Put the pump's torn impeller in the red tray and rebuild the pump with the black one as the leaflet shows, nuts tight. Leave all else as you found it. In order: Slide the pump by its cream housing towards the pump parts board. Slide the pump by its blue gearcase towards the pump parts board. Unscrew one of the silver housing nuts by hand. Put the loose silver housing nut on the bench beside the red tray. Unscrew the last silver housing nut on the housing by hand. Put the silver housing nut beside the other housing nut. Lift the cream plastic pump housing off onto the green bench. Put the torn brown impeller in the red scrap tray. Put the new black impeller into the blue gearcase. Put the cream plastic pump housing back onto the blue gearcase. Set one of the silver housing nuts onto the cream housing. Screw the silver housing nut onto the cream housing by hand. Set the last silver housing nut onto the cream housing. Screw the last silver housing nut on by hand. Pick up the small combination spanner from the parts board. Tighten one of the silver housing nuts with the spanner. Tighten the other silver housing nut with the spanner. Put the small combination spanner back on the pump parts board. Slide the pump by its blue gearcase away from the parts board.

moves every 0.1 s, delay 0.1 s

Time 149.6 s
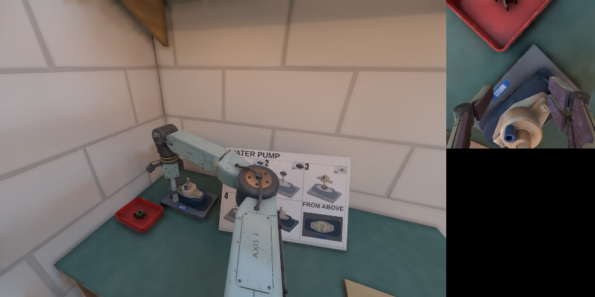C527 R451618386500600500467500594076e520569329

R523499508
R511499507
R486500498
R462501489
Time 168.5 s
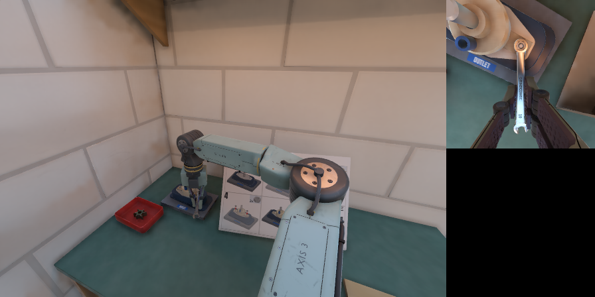C527 R473618371501600499600499494010e543558316

R484500505500531501500
R485500506500530501500
R487500507501528501500
R488500508501526501500e491502505
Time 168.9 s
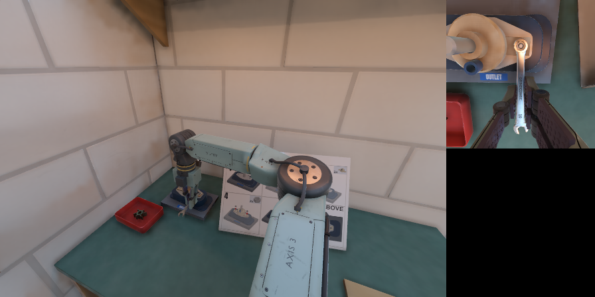C527 R466618373501600499588499453010e537556319

R490500508501523501500e493510507
R491500508501521501500e494509506
R492500508501519501500e494504504
R494500508501518501500
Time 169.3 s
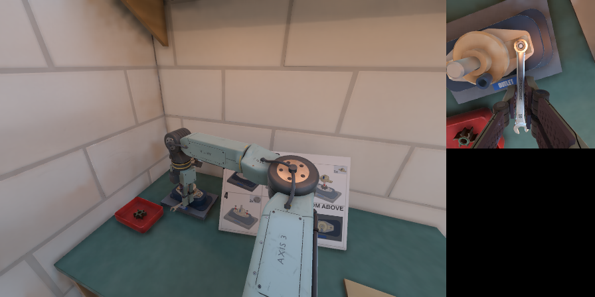C527 R463618375500600499572499430010e534558321

R495500507501515501500
R497500505501510501500
hold
hold
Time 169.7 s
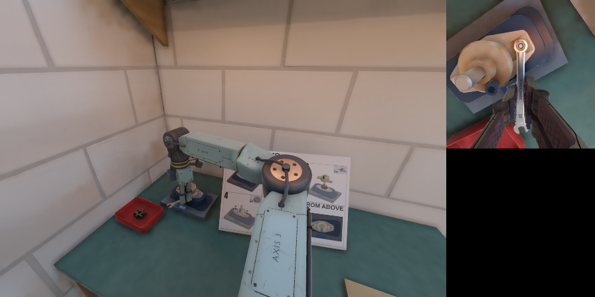C527 R461618378500600499558499418010e532558322

hold
hold
R502500498500494500500
R504500496500488500500
R503499496500490500500
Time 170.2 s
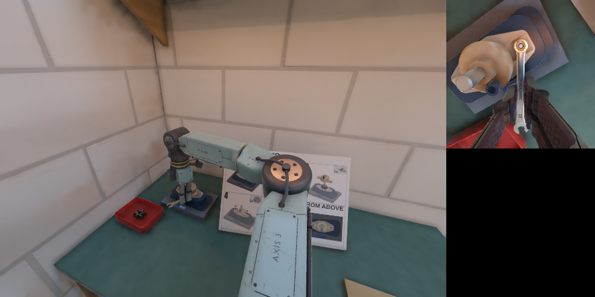C527 R461618377499600499561500421010e533558322

R501497498
R500491500500499500500
R500485500
R501482500
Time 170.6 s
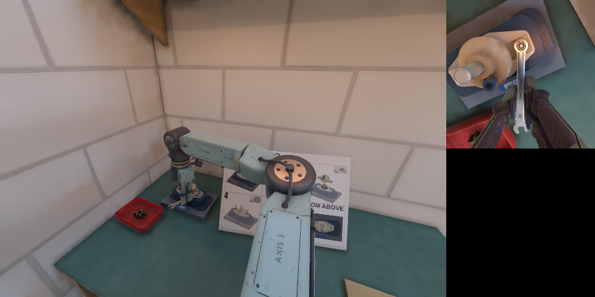C527 R462616377499600499566500425010e533557321

R500483499
R500483500
R500483500500498500500
R503485499500493500500
